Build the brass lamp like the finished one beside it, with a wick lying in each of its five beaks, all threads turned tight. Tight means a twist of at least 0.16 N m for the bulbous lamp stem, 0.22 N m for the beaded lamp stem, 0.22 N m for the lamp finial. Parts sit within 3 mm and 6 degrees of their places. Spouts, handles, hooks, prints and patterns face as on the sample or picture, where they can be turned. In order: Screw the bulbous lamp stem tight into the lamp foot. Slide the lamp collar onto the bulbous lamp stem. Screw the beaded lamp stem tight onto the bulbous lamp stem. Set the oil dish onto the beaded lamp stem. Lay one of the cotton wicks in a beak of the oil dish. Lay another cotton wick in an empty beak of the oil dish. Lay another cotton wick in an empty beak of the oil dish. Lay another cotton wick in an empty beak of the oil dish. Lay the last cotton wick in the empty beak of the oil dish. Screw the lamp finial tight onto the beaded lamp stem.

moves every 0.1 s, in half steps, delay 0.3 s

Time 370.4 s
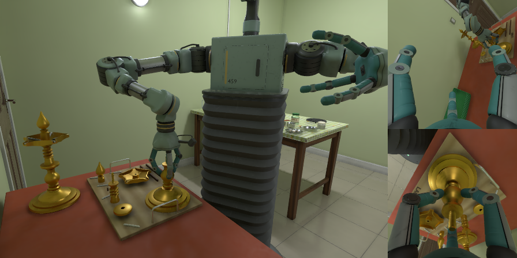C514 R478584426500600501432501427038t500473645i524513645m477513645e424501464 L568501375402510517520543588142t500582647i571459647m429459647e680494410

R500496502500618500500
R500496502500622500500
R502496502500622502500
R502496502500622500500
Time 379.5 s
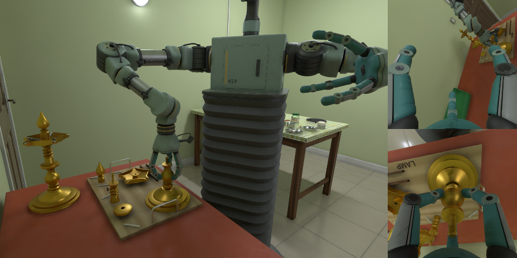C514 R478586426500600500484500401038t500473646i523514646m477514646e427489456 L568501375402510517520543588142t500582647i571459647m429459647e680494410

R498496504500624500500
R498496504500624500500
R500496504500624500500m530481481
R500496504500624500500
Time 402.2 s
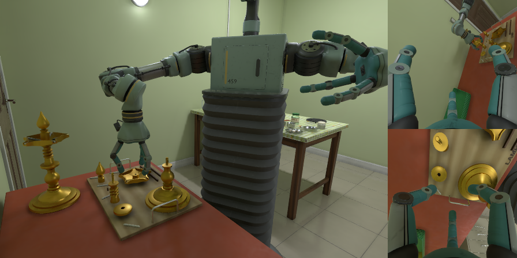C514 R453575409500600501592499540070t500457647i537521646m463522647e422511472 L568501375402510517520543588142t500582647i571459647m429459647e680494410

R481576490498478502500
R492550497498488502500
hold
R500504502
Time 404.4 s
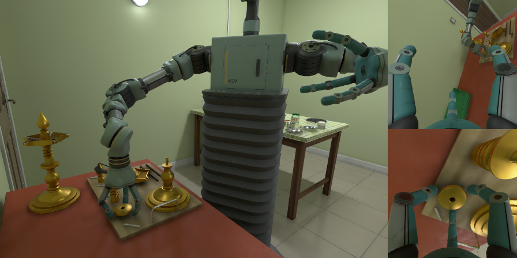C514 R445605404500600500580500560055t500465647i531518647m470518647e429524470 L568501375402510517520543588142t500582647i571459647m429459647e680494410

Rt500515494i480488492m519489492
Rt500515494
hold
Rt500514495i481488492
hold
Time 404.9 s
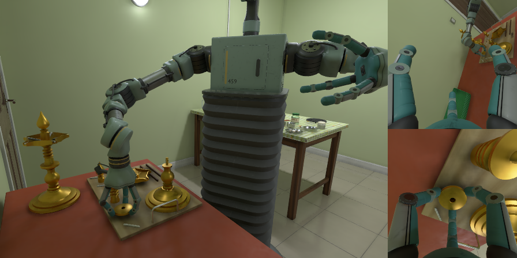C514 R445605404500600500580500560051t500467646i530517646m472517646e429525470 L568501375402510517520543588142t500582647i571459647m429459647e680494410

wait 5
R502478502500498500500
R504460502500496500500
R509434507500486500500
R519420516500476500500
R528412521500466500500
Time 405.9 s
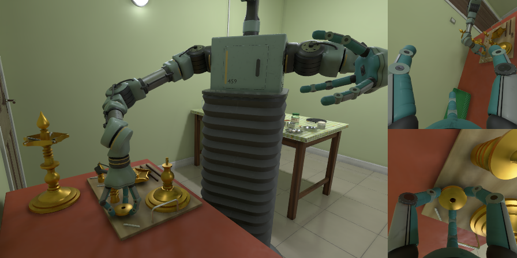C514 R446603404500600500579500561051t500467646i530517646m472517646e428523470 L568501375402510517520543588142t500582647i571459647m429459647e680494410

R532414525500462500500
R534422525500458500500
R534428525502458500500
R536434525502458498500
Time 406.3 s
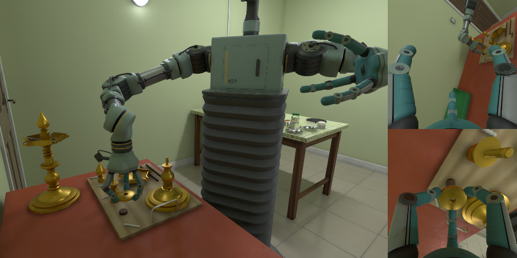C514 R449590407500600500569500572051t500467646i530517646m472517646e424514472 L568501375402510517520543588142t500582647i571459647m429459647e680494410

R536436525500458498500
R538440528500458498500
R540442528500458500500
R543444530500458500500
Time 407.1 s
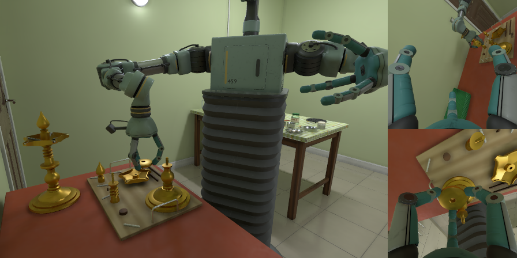C514 R463567416500600500522500598051t500467646i530517646m472517646e420501472 L568501375402510517520543588142t500582647i571459647m429459647e680494410

R562486544502468498500
R545512534502478498500t500513496i482487492
R526528521500486498500
R509526509
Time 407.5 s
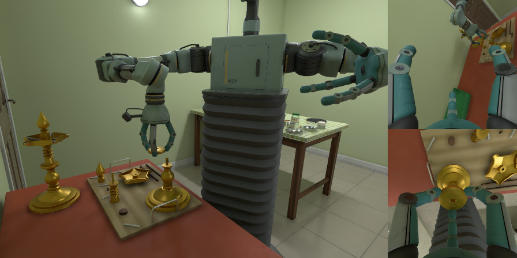C514 R475560424500600500494500600051t500467646i530517646m472517646e421497469 L568501375402510517520543588142t500582647i571459647m429459647e680494410

R502512504
hold
hold
hold
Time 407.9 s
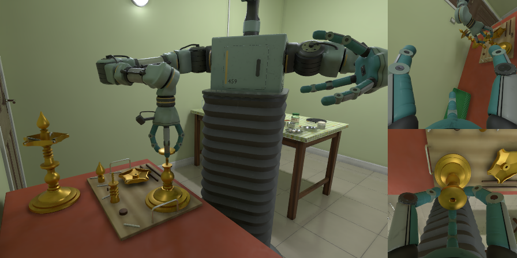C514 R479564426500600500488500599051t500467646i530516646m472517646e422500468 L568501375402510517520543588142t500582647i571459647m429459647e680494410

R500498502
R500504502
R500508502
R500512504
R498510504
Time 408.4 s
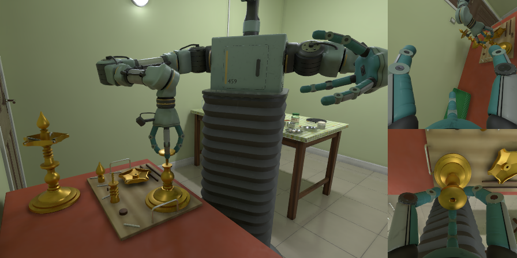C514 R479565426500600500488500599051t500467646i530516646m472517646e422501468 L568501375402510517520543588142t500582647i571459647m429459647e680494410

R498510504
R498510502
R500510502
R500510502
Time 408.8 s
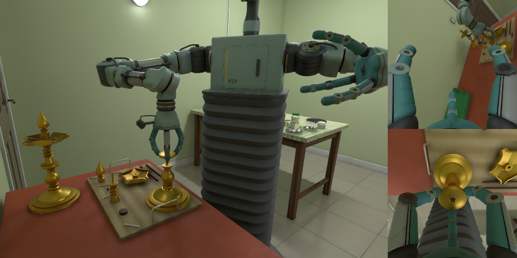C514 R479567426500600500488500599051t500467646i530516646m472517646e422502468 L568501375402510517520543588142t500582647i571459647m429459647e680494410

R500510502
R500510502
R500510502
R500510504
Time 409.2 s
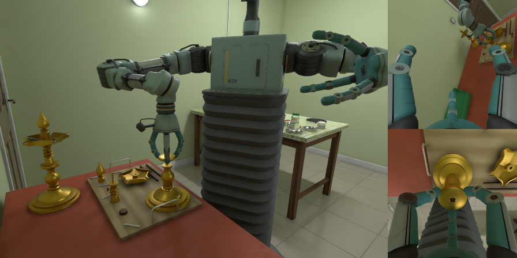C514 R479570426501600500488500599051t500467646i530516646m472517646e422504468 L568501375402510517520543588142t500582647i571459647m429459647e680494410

R500510504i481489492m516489494
R500510504
R500510502
R500510502
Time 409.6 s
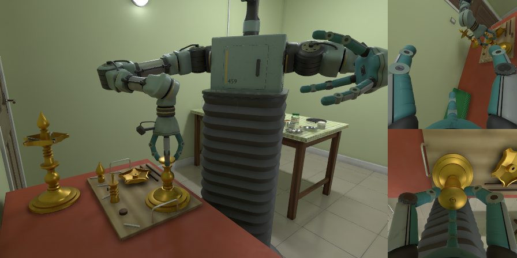C514 R479572426501600500488500599051t500467646i530516646m472516646e423505468 L568501375402510517520543588142t500582647i571459647m429459647e680494410

R500510502
hold
hold
R500496502
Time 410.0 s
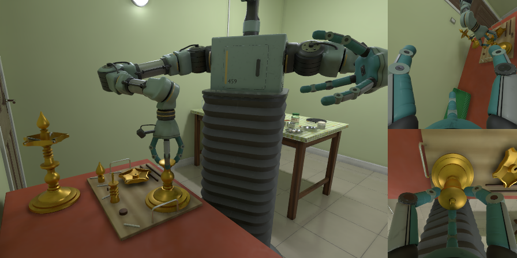C514 R479575426500600500488500599051t500467646i530516646m472516646e423506468 L568501375402510517520543588142t500582647i571459647m429459647e680494410

hold
hold
R500498502
Rt500512497i485489494m515492495
R500500504t500505499i493495498m506496498
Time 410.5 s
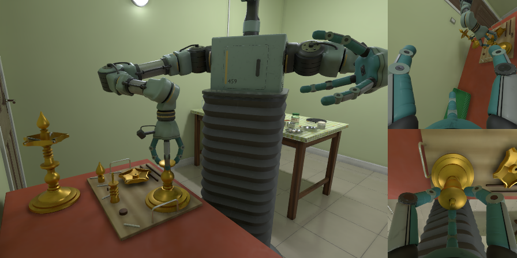C514 R479575426500600500488500599051t500467646i529516646m471516646e423506468 L568501375402510517520543588142t500582647i571459647m429459647e680494410

R500502504t500499500i500501500m499500500
Rt500498500i501501500m498501500
Rt500497500i502502500m497501500
Rt500496500i503502500m497502500
Rt500494500i506504500m494504500
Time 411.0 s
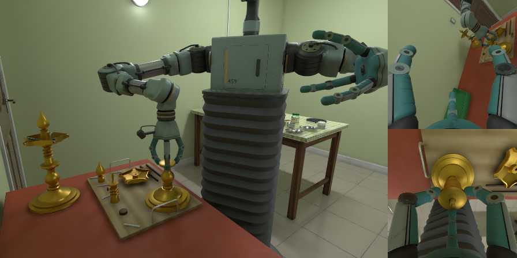C514 R479575426500600500488500599053t500465646i531517646m470517646e423507469 L568501375402510517520543588142t500582647i571459647m429459647e680494410

hold
Rt500496500
hold
Ri500500501m499501501
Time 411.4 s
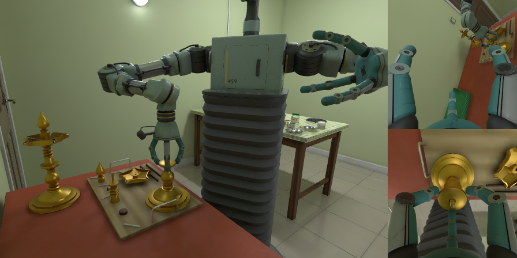C514 R479575426500600500488500599064t500460646i535520646m466519646e423507469 L568501375402510517520543588142t500582647i571459647m429459647e680494410

R500478502i500500501
R498454502
R492438501500496500500
R480440500500492500500
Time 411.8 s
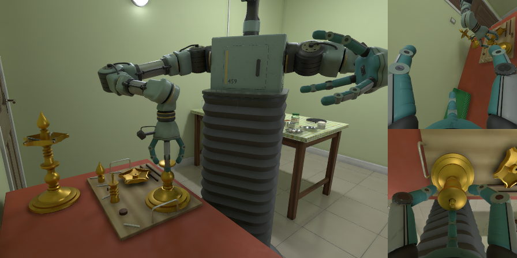C514 R479575426501600500488500599070t500457646i537521647m463521647e423506469 L568501375402510517520543588142t500582647i571459647m429459647e680494410

R454456498500482500500
R424474495500472500500
R404492495500464500500
R402504495498460500500
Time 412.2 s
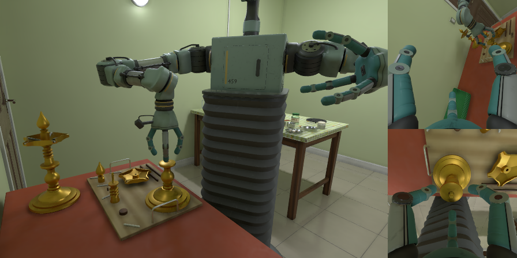C514 R474564426500600500481500598070t500457646i537521647m463522647e421499470 L568501375402510517520543588142t500582647i571459647m429459647e680494410

R406512497498460500500
R410516495498458502500
R412518496500458502500
R412522494500456502500
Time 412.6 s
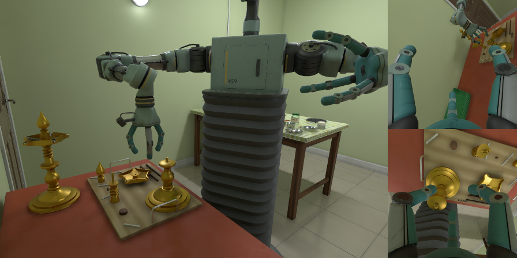C514 R458565424501600500460500592070t500457646i537521647m463522647e417495481 L568501375402510517520543588142t500582647i571459647m429459647e680494410

R410532494500458500500
R410542494498462500500
R430548497498472500500
R458548500498482502500
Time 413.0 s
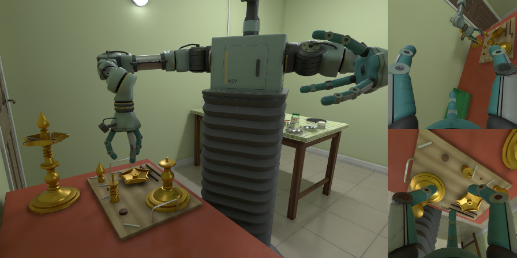C514 R440570423500600500435500576070t500457646i537521647m463522647e415494487 L568501375402510517520543588142t500582647i571459647m429459647e680494410

R484534500500490502500
R496516502
hold
R502498502
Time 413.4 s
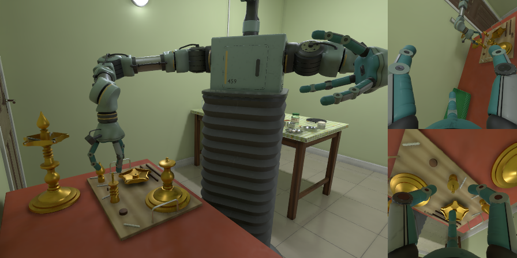C514 R432578422500600500427500568070t500457646i537521647m463522647e415497488 L567501375402511517520543588142t500582647i571459647m429459647e680494410

hold
hold
hold
hold
R502498500
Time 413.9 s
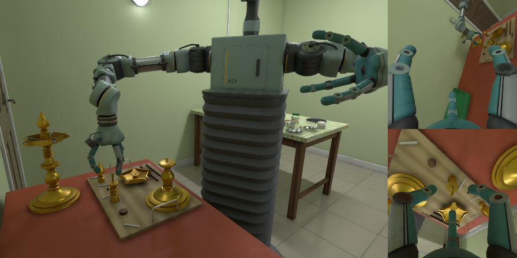C514 R432579422500600500427500568070t500457646i537521647m463522647e416497488 L568501375402510517520543588142t500582647i571459647m429459647e680494410

hold
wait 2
R500516504t500502501i498499500m502498500
R500538504t500510501i495497500m505497500
R500564504t500505500
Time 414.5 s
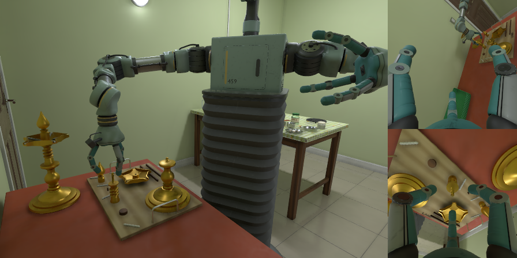C514 R432579422500600500427500568070t500457646i537521647m463522647e416497488 L568501375402510517520543588142t500582647i571459647m429459647e680494410

R500576502t500506500i495497500m505497500
R500576502t500503500i495497500m505497500
R502566502t500504499i497498499m504498499
R500548502t500509498i490494497m510494497
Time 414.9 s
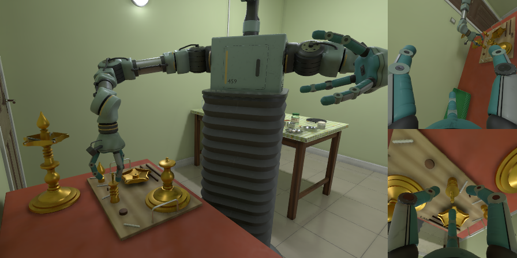C514 R432588422500600500427500568058t500464647i533519647m467519647e417502486 L568501375402510517520543588142t500582647i571459647m429459647e680494410

R500532504t500501500i499499500m501499500
R500514502
Rt500496501
hold
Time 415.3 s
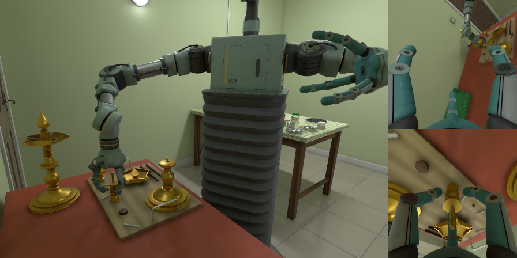C514 R432599422500600500427500568042t500471646i525514645m475514645e418508484 L568501375402510517520543588142t500582647i571459647m429459647e680494410

R502498502m499501500
hold
Rt500505500i496498500m504498500
Rt500512500i489494500m511494500
Rt500512500
Rt500512500i489494500m511494500
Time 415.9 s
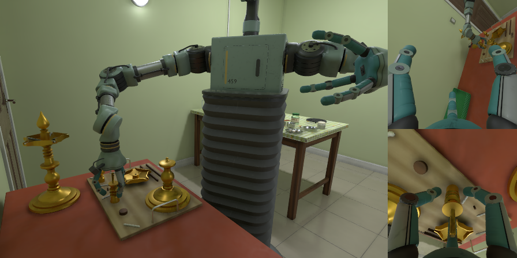C514 R432600422500600500427500568049t500468647i528516647m472516647e418509484 L568501375402510517520543588142t500582647i571459647m429459647e680494410

Rt500505499i494497498m506497498
Rt500513494i483490491m516490491
Rt500522487i473484481m527484481
Rt500523486i472483480m528484480
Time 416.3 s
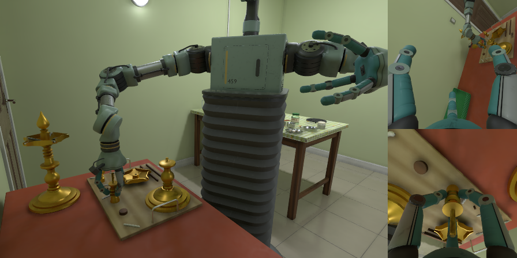C514 R432600422500600500427500568026t500480647i518511647m482511647e418509484 L568501375402510517520543588142t500582647i571459647m429459647e680494410

Ri472483480m528484480
Rt500524486i470482478m530483478
Rt500526485i468480475m532481475
Rt500526484i467480474m533481474
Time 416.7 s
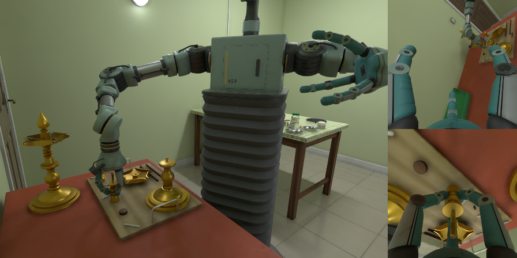C514 R432600422500600500427500568023t500482646i517510646m483510646e418509484 L568501375402510517520543588142t500582647i571459647m429459647e680494410

Rt500527483i466479472m534481473
Rm534480472
R500494502
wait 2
R500476502
R502458502500498500500
R508432501500488500500
R520416504500476500500
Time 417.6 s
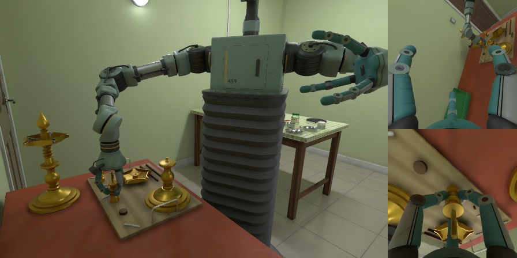C514 R432599422500600500427500568022t500482645i517510646m483510646e418508484 L568501375402510517520543588142t500582647i571459647m429459647e680494410

R530408505500466500500
R540414506500460500500
R548426507500458500500
R550434505500458500500
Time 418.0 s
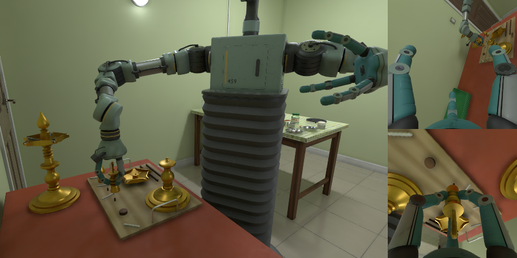C514 R436584423500600500417500556022t500482645i517510646m483510646e416501486 L568501375402510517520543588142t500582647i571459647m429459647e680494410

R552442507500458498500
R552446507500458498500
R552450507500458500500
R554452507500456500500
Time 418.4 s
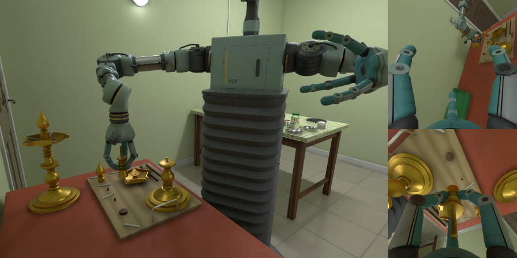C514 R445573423500600500405500532022t500482645i517510646m483510646e416495485 L568501375402510517520543588142t500582647i571459647m429459647e680494410

R556454507500456500500e507470471
R558454507500456500500e507468469
R558454507500458500500
R562456508500458500500
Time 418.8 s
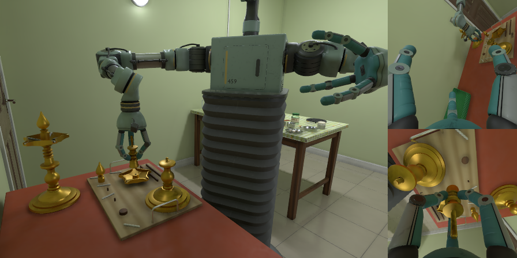C514 R453566424500600500400500508022t500482645i517510646m483510646e416490482 L568501375402510517520543588142t500582647i571459647m429459647e680494410

R568456508500458498500
R573456509500458498500
R575464509500462500500
R571476509500468500500
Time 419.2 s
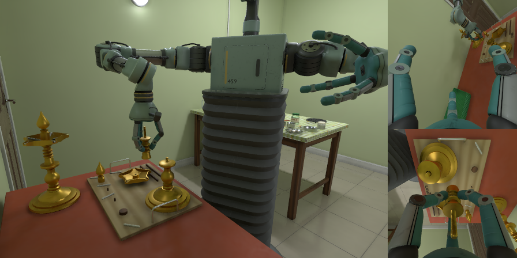C514 R464558425500600500402500480022t500482645i517510646m483510646e418484476 L568501375402510517520543588142t500582647i571459647m429459647e680494410

R554498507502480500500
R530516505500484500500i466478471m535481472
R510520505500474500500
R502510504500454498500
